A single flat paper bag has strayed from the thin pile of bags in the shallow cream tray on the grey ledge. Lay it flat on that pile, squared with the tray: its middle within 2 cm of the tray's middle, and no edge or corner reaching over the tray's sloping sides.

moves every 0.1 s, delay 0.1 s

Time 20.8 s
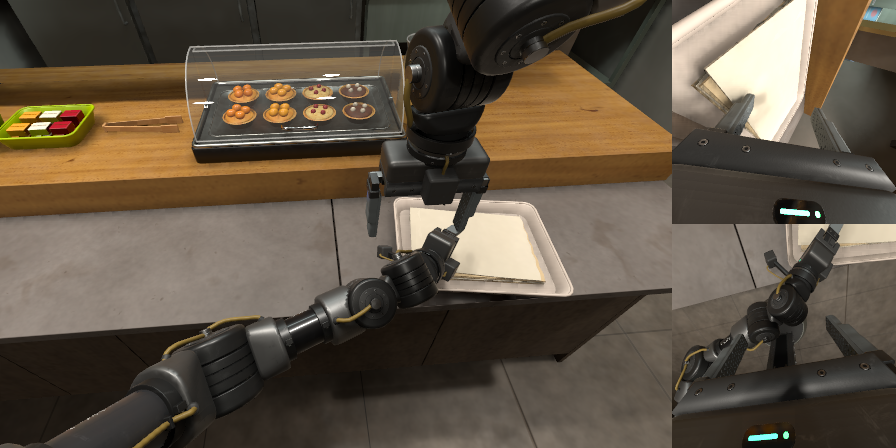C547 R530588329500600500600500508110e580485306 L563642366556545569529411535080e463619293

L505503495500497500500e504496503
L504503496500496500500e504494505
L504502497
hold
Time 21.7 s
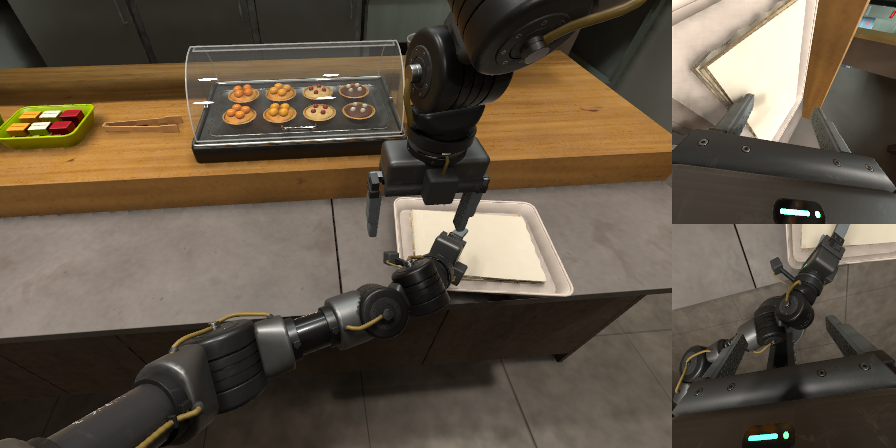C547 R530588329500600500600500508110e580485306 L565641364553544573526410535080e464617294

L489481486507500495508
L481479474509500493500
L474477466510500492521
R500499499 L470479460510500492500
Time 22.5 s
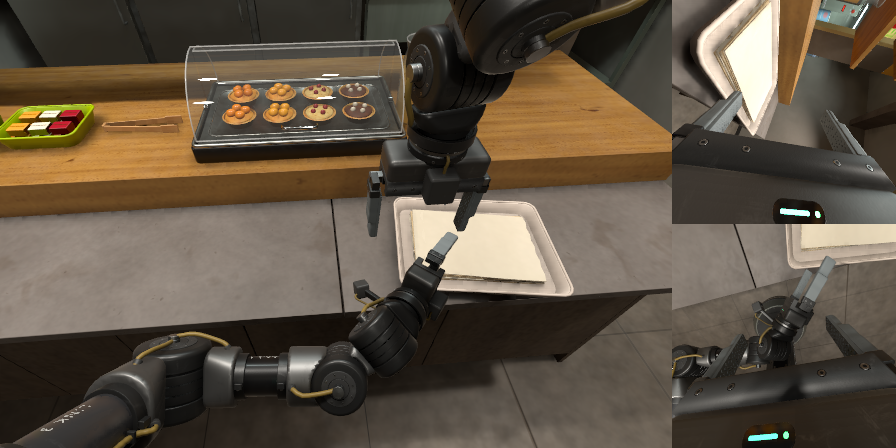C547 R530588329500600500600500508110e580484306 L549626342559517579510402514110e444625290

hold
hold
hold
hold
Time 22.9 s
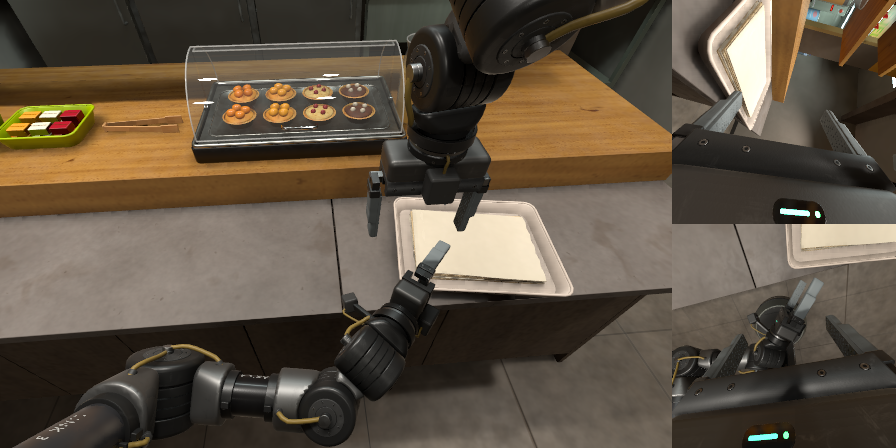C547 R530588329500600500600500508110e580484306 L546625339558514580509401511110e443626289

hold
hold
hold
hold
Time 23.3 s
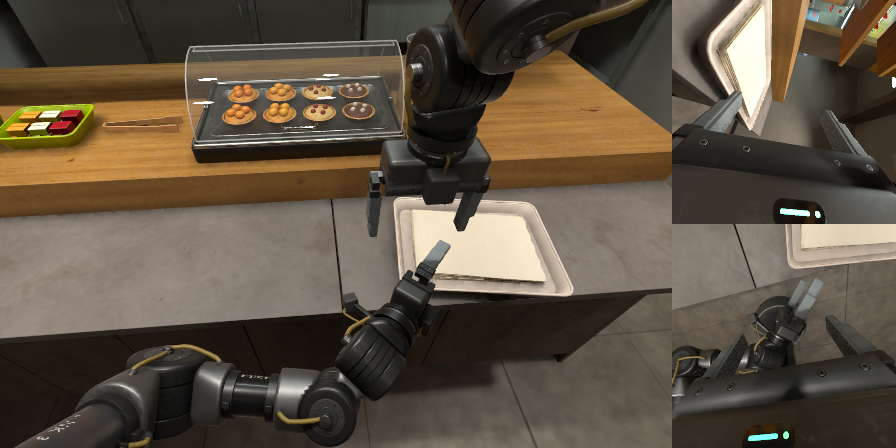C547 R530588329500600500600500508110e580484306 L546625339558514580509401511110e443626289

hold
R500500500
hold
hold
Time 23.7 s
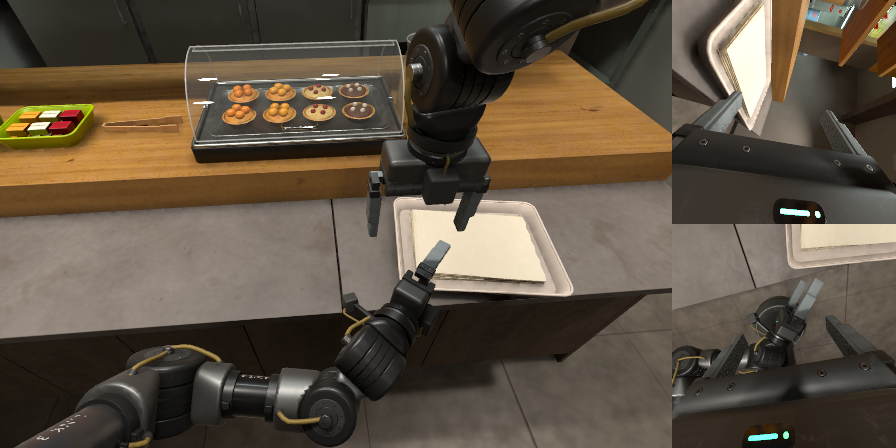C547 R530588329500600500600500508110e580484306 L546625339558514580509401511110e443626289

done
